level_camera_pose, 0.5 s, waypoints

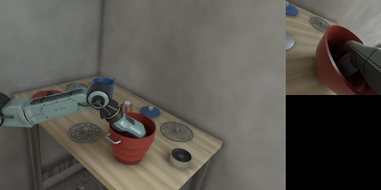R 28 559 677, 1 100 0, 99 -1 13, 20, tips 20 36 149, 31 76 150, 8 74 149, -14 49 73. Base. Camera 589, 6 43 90, 99 -14 0
R507640419501600500599499513020t500500500i500500500m500500500r500500500 B500500500

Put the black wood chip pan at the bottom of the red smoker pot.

R507636419500600500599500513019t499501499m500501500r500499507 B499500500
